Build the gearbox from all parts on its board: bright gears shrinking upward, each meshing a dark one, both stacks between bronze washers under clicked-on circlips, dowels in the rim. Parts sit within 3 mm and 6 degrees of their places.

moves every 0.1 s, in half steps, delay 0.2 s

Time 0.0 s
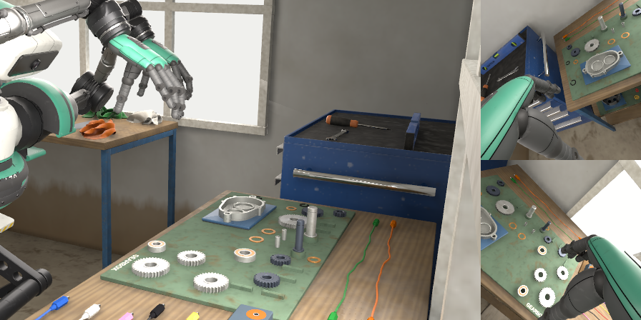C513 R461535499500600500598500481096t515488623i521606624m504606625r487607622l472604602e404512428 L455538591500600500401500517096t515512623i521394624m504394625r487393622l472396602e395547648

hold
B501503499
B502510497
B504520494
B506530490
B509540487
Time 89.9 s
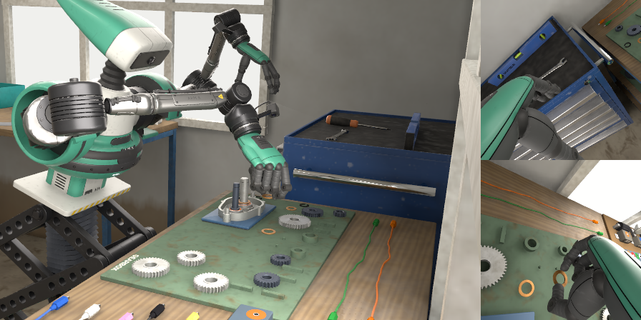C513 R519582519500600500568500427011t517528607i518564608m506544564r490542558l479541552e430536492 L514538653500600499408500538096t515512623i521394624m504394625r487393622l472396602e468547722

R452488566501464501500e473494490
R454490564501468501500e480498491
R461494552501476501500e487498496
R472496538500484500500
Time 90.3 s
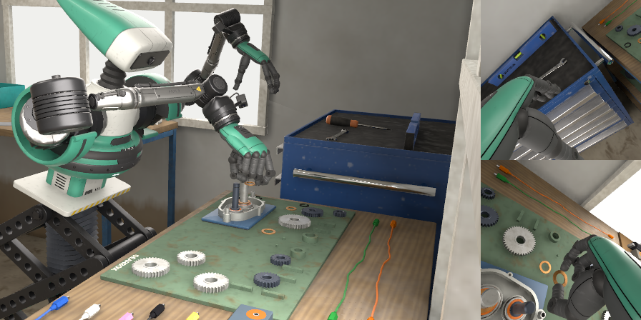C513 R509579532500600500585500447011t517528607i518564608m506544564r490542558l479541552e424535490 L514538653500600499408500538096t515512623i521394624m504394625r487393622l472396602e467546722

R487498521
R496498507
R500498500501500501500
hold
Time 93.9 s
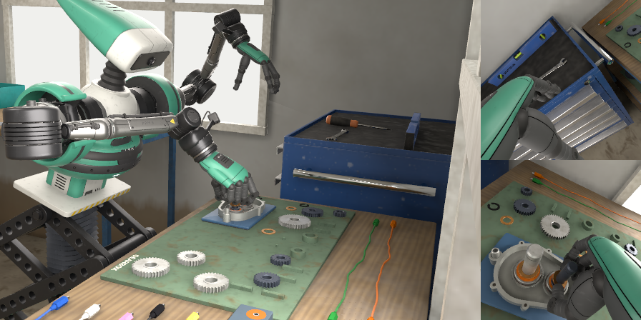C513 R504595542511597523590500456011t518528607i518564608m506544564r490542558l479541552e413546483 L514538653500600499408500538096t515512623i521394624m504394625r487393622l472396602e467546722

Rt500498500
Rt500497500i500503500
Rt499497500i499505500m500499504r500500502l500498502
Rm500500506l500499504
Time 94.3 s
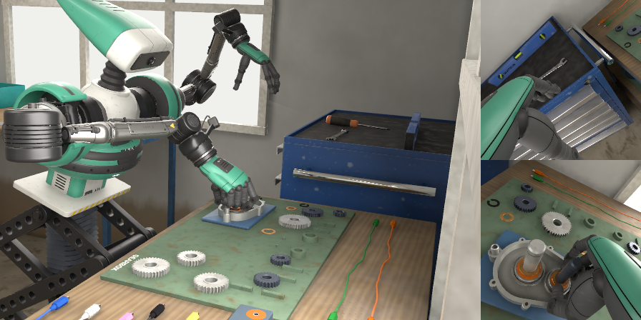C513 R504597542511597523590500456013t518527607i518565608m506544564r490542558l479541552e413547483 L514538653500600499408500538096t515512623i521394624m504394625r487393622l472396602e467546722

Rm500500506r500499506
Rm500500505l500500503
R500490500m500500504r500499504
R500476500l500500502
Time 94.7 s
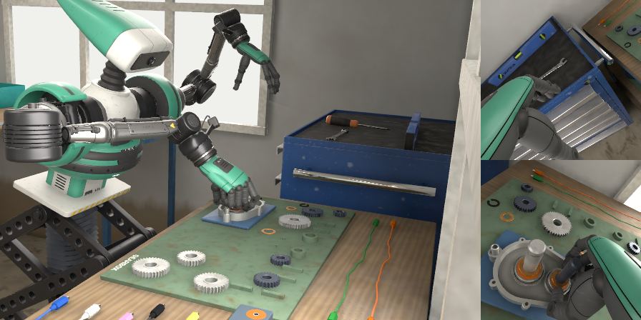C513 R504597542511597523590500456017t517524607i517570608m506544571r490541562l478540556e413547483 L514538653500600499408500538096t515512623i521394624m504394625r487393622l472396602e467546722

R500458500m500500501r500500502
R500444500e497476503
R500440500r500500501l501499501e499474504
R500444500e499476504
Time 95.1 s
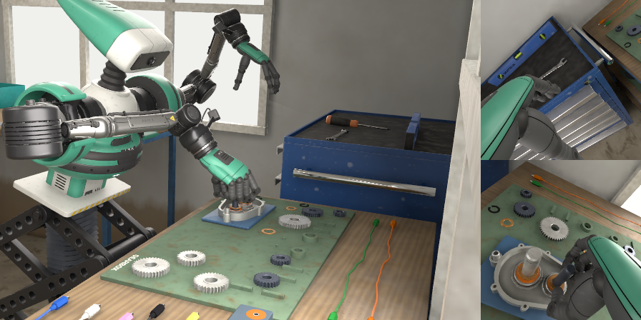C513 R504592542512597523590500456018t517524607i517570608m506544574r490541565l478540558e413546483 L514538653500600499408500538096t515512623i521394624m504394625r487393622l472396602e467546722

R500462500
R499482499
hold
hold
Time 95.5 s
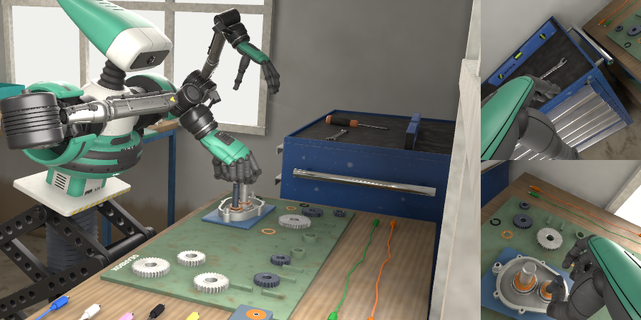C513 R504582542511597523590500456018t517524607i517570608m506544574r490540566l479539559e412541484 L514538653500600499408500538096t515512623i521394624m504394625r487393622l472396602e468546722

hold
Rt501500501i500501502m500500501
Rt501495508i500508511m499501512
Rt501482516i501522517m498513534
Rt499471514i505530512m499543546
Rt500472507i506521504m501557535
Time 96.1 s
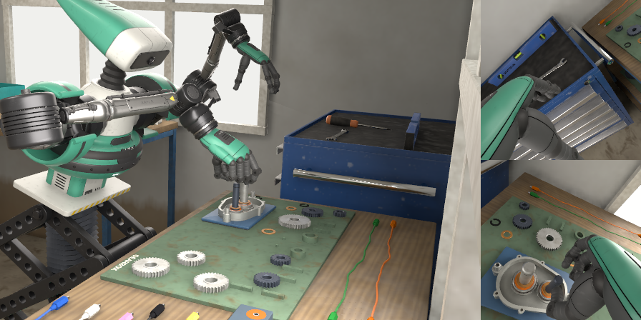C513 R504582542511597523590500456020t517523610i517573613m506543578r490540566l479539559e412541484 L514538653500600499408500538096t515512623i521394624m504394625r487393622l472396602e468547722

Rt499482500i505509500m502540514
Rt498492499i503505499m502524501
hold
Rm500506500
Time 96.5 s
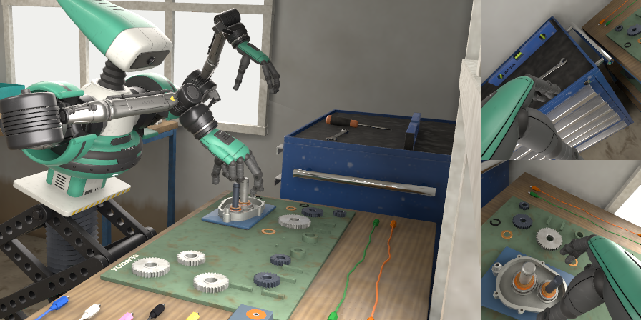C513 R504582542511597523590500456094t517491624i522602625m506596626r490540566l479539559e412541484 L514538653500600499408500538096t515512623i521394624m504394625r487393622l472396602e468547722

hold
R504494501500498500500t500509501i500491501m500494500
R516480499497492500500t500512501m500488500
R530468496494480500500t500508501i500492501m500489500
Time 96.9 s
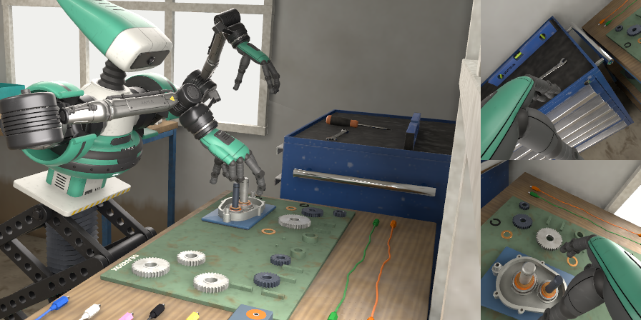C513 R504582542511597523590500456096t515488623i524606624m506607625r490540566l479539559e412541484 L514538653500600499408500538096t515512623i521394624m504394625r487393622l472396602e468547722

R545464495492466500500t500504500i500496500m500495500
R554468495489454500500t500506500i500496500
R559480495487444498500t500501500i500499500m500499500
R558494497486440497500
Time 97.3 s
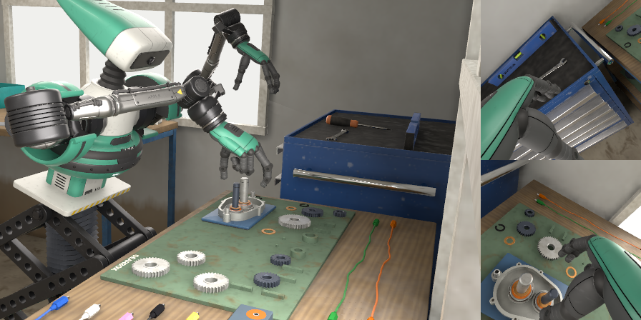C513 R509577541508597521595499468081t515499624i524595625m506595625r490540566l479539559e415540485 L514538653500600499408500538096t515512623i521394624m504394625r487393622l472396602e468546722

R557508495484438498500e542510515
R557520495484438498500e545512518
R557534495483438497500e552520522
R557546495486442497500e556528526
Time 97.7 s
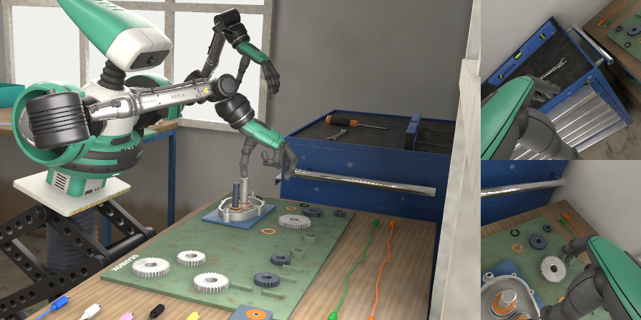C513 R521575540501599513600498509079t515500624i524594625m506594625r490540566l479539559e424541488 L514538653500600500408500538096t515512623i521394624m504394625r487393622l472396602e468546722

R554558495489450497500
R547558497492462497500
R533548496493476498500
R520530498496486499500
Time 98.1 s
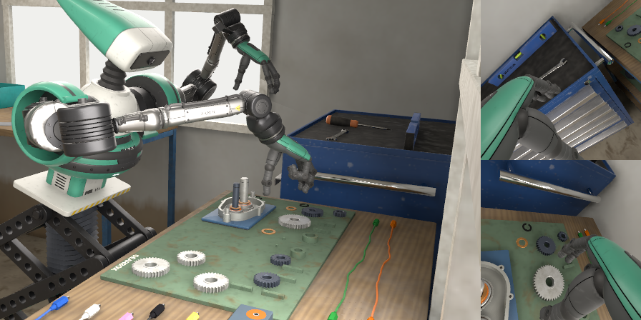C513 R532584539498600503588500547079t515500624i524594625m506594625r490540566l479539559e435546493 L514538653500600499408500538096t515512623i521394624m504394625r487393622l472396602e468546722

R507514499
hold
hold
hold
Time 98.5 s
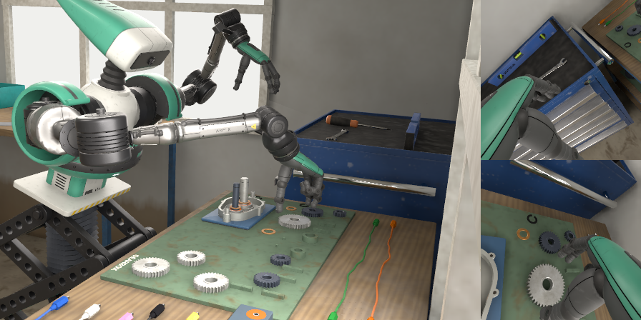C513 R537591538499600500581501558079t515500624i524594625m506594625r490540566l479539559e440550497 L514538653500600500408500538096t515512623i521394624m504394625r487393622l472396602e468546722

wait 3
R500498500
hold
hold
R499514501
R497528500
R499534499
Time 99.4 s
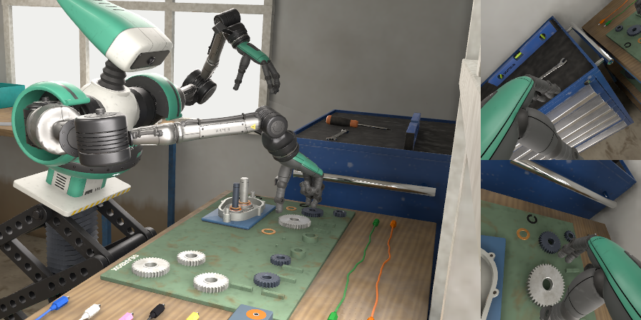C513 R537591538499600500582501558079t515500624i524594625m506594625r490540566l479539559e440550496 L514538653500600499408500538096t515512623i521394624m504394625r487393622l472396602e468546722

R500526497499500499500
R500524500
R499520501
R499514499e499500499
